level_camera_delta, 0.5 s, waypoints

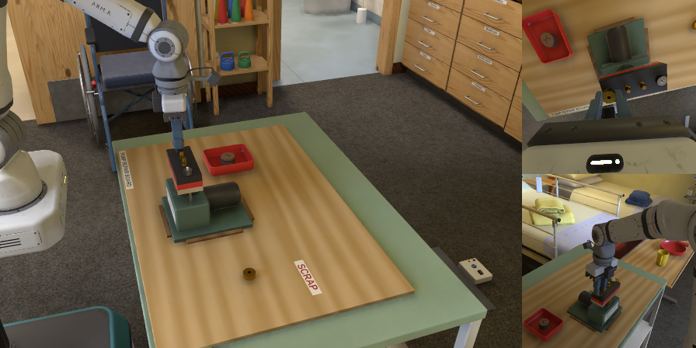R -185 558 1009, 0 100 0, 14 0 -99, 23. Base. Camera 746, 0 54 84, 100 0 0

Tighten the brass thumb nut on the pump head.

R500502500500500500511
